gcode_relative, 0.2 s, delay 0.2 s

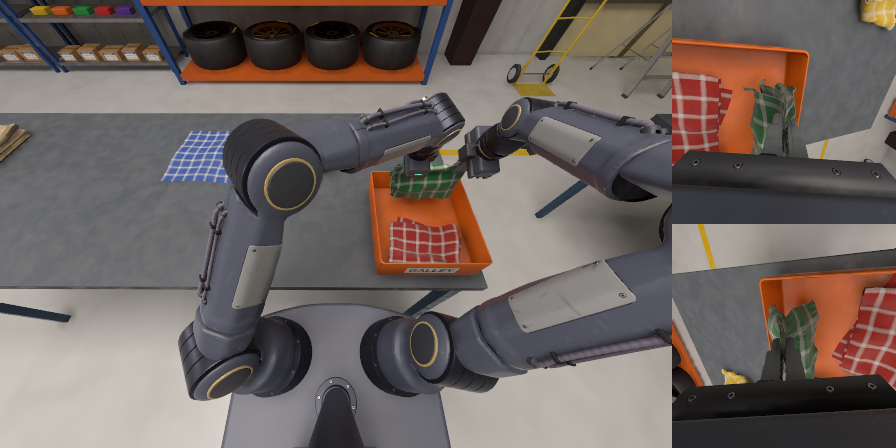R 500 -338 1007, 41 5 -91, -91 0 -41, 3. L 500 -195 1006, 41 -5 -91, 91 -1 41, 4. Base. Head 0 58. Camera 41 -2 1451, 53 0 -85, 0 -100 0

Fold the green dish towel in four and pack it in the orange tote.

T1 G91 G1 X7.2 Y-0.1 Z-16.6 A0.1 B-1.5 C0.0 S1.0
T2 G91 G1 X7.0 Y0.2 Z-16.1 A0.0 B-1.4 C0.5 S0.0
